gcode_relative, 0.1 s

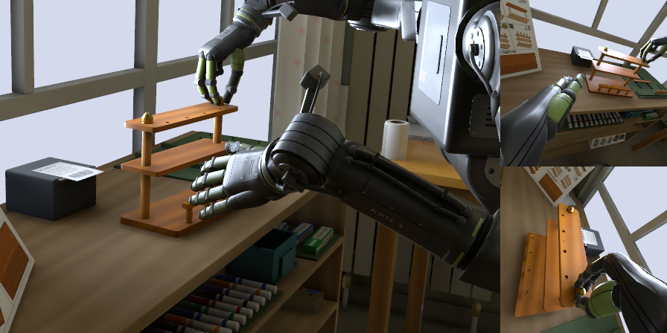R 432 -272 198, -1 0 -100, 87 50 -1, 9, tips 15 35 124, 24 58 126, 6 61 125, -10 42 56, -22 42 51. L 336 202 158, -34 -75 -57, -93 37 7, 29, tips 56 -104 74, 27 -143 96, 4 -153 102, -18 -147 95, -40 -123 85. Base. Camera 372 1247 469, 0 -97 -26, -100 -1 6

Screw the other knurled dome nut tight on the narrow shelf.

T1 G91 G1 X0.2 Y1.1 Z-0.1 A-0.1 B-0.2 C-10.0 S0.0
T2 G91 G1 X0.0 Y0.0 Z0.0 A0.0 B0.0 C0.0 S29.0
